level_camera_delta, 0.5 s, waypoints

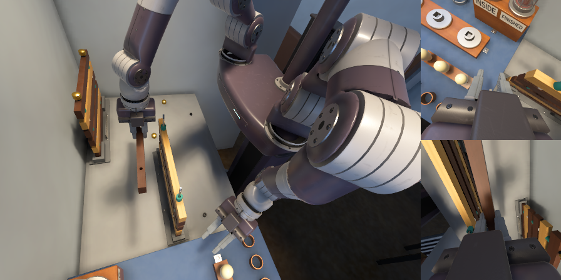R -131 490 396, -1 100 0, -97 -1 -25, 20. L 112 557 114, -50 76 -43, -65 0 76, 34. Base. Camera 1522, 15 76 63, 98 -19 0

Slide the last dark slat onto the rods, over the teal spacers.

R595443447500493500480 L500500500 B500500500
